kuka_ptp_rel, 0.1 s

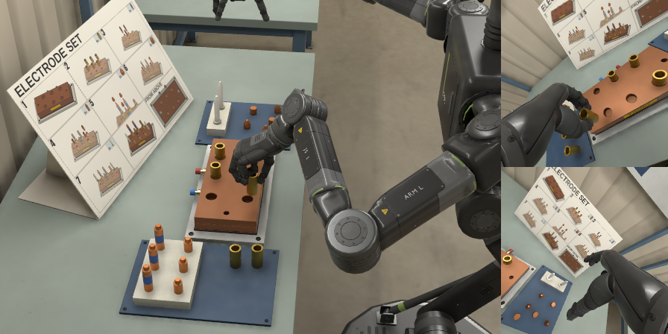R joints 87 48 -53 92 -116 94 -146, 550 -290 321, 0 0 -100, 100 0 0, 96, tips 15 -12 123, 24 105 124, 6 106 125, -10 40 66, -22 39 59. L joints 64 34 -63 114 37 -94 65, 485 103 131, 2 0 -100, -100 0 -2, 17, tips 15 -30 124, 24 -61 126, 6 -62 125, -10 -42 56, -22 -42 51. Torso joints 330. Base. Camera 359 1396 1192, 8 -78 -62, -99 -10 0

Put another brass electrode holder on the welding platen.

L: PTP_REL {A1 0.26, A2 -3.70, A3 -1.04, A4 -2.51, A5 -1.49, A6 -0.55, A7 0.88}
L: GRIP(1.8)
